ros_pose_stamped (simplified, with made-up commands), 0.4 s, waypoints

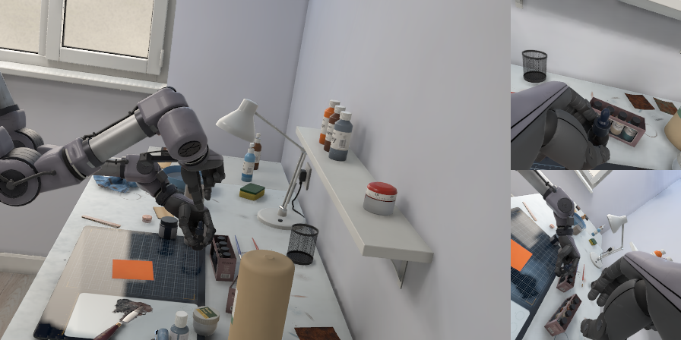R 638 -141 314, 29 16 -95, 11 97 20, 26, tips 15 27 125, 22 67 125, 5 68 125, -11 40 66, -27 37 59. L 655 92 119, 23 -73 -65, -95 -30 0, 18, tips 14 -30 125, 22 -62 124, 5 -64 125, -12 -43 56, -28 -40 51. Base. Camera 585 -1392 767, 12 95 -29, 99 -8 15
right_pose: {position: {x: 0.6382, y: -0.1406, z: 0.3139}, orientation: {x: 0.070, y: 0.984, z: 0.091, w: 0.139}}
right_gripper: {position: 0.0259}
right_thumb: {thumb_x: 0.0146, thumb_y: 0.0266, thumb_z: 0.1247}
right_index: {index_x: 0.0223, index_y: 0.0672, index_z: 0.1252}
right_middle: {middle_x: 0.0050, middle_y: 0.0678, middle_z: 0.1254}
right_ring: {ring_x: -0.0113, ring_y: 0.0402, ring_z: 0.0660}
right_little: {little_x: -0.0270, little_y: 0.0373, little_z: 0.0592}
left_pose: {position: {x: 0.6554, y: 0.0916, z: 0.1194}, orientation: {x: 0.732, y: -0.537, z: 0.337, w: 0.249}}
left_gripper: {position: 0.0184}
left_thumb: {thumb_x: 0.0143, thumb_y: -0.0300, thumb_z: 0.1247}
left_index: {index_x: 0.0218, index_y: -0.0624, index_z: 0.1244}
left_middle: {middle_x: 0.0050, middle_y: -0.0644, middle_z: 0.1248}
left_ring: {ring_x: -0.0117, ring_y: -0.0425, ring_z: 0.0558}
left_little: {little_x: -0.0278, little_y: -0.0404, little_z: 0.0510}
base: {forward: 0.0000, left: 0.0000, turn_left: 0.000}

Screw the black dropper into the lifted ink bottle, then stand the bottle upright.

right_pose: {position: {x: 0.6384, y: -0.1403, z: 0.3139}, orientation: {x: 0.070, y: 0.984, z: 0.090, w: 0.139}}
right_gripper: {position: 0.0258}
right_thumb: {thumb_x: 0.0148, thumb_y: 0.0268, thumb_z: 0.1247}
right_index: {index_x: 0.0225, index_y: 0.0680, index_z: 0.1248}
right_middle: {middle_x: 0.0050, middle_y: 0.0681, middle_z: 0.1255}
right_ring: {ring_x: -0.0113, ring_y: 0.0402, ring_z: 0.0661}
right_little: {little_x: -0.0270, little_y: 0.0374, little_z: 0.0591}
left_pose: {position: {x: 0.6530, y: 0.1110, z: 0.0500}, orientation: {x: 0.767, y: -0.488, z: 0.351, w: 0.225}}
left_gripper: {position: 0.0037}
left_thumb: {thumb_x: 0.0196, thumb_y: -0.0686, thumb_z: 0.1064}
left_index: {index_x: 0.0200, index_y: -0.0418, index_z: 0.1162}
left_middle: {middle_x: 0.0050, middle_y: -0.0430, middle_z: 0.1138}
left_ring: {ring_x: -0.0115, ring_y: -0.0418, ring_z: 0.0565}
left_little: {little_x: -0.0276, little_y: -0.0405, little_z: 0.0511}
